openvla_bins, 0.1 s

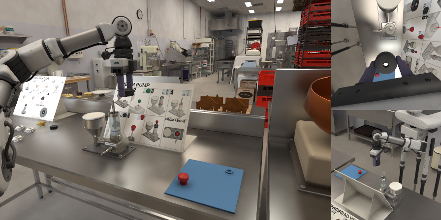R -145 -68 772, 3 97 26, 27 -26 93, 56. Camera 405, -3 -96 -27

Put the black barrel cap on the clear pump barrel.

115 129 138 128 124 126 117
